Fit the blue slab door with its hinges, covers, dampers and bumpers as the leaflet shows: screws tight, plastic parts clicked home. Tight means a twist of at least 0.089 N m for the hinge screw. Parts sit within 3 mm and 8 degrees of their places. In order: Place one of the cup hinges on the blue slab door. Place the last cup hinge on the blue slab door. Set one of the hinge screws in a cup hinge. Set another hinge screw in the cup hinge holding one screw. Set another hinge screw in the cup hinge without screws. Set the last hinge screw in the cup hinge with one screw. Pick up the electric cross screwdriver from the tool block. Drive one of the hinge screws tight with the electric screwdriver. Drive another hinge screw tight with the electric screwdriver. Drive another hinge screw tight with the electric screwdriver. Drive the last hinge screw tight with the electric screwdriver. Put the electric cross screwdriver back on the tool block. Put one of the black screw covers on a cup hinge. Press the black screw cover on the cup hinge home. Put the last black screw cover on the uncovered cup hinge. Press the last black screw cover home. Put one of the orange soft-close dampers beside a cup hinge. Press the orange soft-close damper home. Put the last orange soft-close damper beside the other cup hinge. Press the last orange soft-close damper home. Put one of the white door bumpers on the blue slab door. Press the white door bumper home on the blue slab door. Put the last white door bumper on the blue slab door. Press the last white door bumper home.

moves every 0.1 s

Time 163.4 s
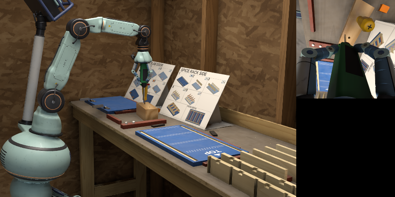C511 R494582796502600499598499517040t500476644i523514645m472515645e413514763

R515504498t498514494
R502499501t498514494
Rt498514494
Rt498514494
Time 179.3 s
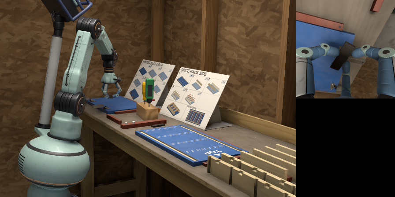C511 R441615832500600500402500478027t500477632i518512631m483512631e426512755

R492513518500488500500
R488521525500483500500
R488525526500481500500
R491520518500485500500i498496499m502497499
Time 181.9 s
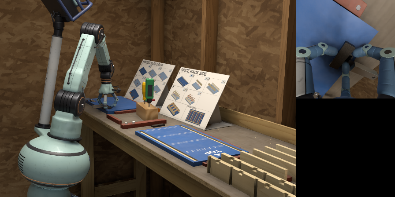C511 R436632842501600501411501454034t500473632i520513631m479512631e427519771

R500496500t500501500i502500501m499501501
R500487500499500501500i502500501
R502486504
R507494510m499500500
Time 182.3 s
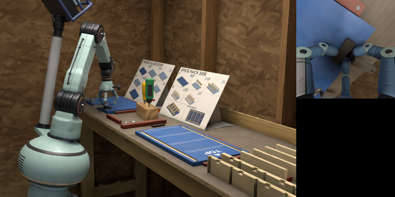C511 R437628843500600500411500454035t500474632i522513632m478513632e427518770

R507503511
R504507506
R501509501
R500511499
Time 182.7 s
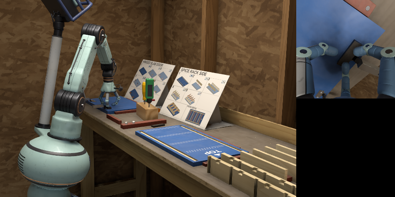C511 R439631845500600500411500454036t500474632i522513631m477513631e428520773

R500513500m500500501
R500516500500499500500
R500517501i501501504m500501504
Rm500502505
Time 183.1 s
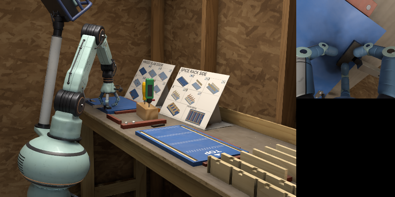C511 R438631845499600500412500453035t500474632i523512628m478511629e428521774

Ri500501506m500502506
R501516500i500502508m500503507
hold
R501508500t500498501i503503509m497505508
R501494500i504504509
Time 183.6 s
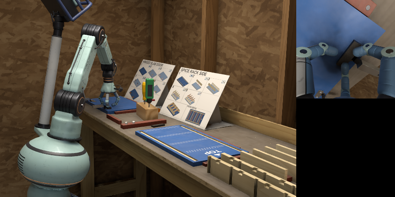C511 R439631845499600500412499453035t500474632i522512631m478512631e428521773

R497488498i505504507m496506506
R489491495t500499500m497503502
R488498494i500499497m500499498
R494504497i498498495m501497496
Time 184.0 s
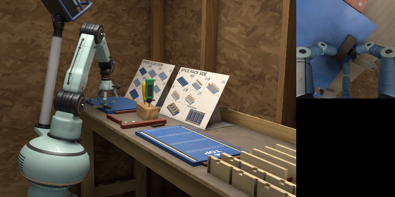C511 R435628844500600500412500453043t500472633i526516637m474517636e427519770

R499509500
R501511501
R501509500
R500505499
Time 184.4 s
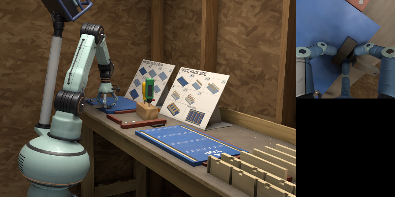C511 R435632844500600500412500453040t500472633i524514633m476514633e427520772

hold
hold
Rt500506500i495497500m505498500
hold
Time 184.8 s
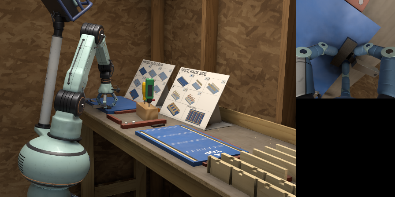C511 R435632844500600500412500453035t500475633i522513633m477513633e427520772

Rm505497500
Rt500498500m504497500
Ri500500499m505497500
Rt500500499i498498499m502498499
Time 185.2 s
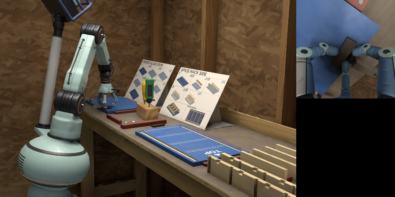C511 R435632844500600500412500453030t500474633i520512633m482511633e427520772

Rt500504498i495497497m503498497
Rt500506497i493496496m504497496
hold
Rt500505498i495496498m504496497
